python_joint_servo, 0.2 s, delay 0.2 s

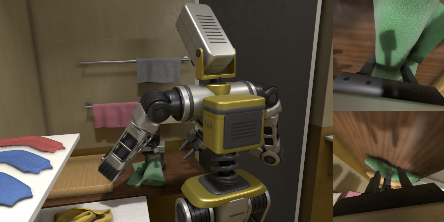R joints 5 22 -39 129 30 -75 -52, 332 4 93, 33 60 -73, -89 -8 -46, 45. L joints 19 33 -41 120 33 -99 30, 369 148 43, 18 -7 -98, 35 94 0, 63. Torso joints 486. Base. Camera -696 439 571, 92 -31 -23, -33 -94 -3
right.servo_j([0.087, 0.378, -0.683, 2.252, 0.526, -1.305, -0.911])
right.gripper.move(0.045)
left.servo_j([0.329, 0.573, -0.709, 2.088, 0.582, -1.721, 0.519])
left.gripper.move(0.063)
torso.move(0.486)
base.move(0.000, 0.000, 0.000)

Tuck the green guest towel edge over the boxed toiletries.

left.servo_j([0.348, 0.564, -0.704, 2.082, 0.604, -1.755, 0.519])
left.gripper.move(0.059)
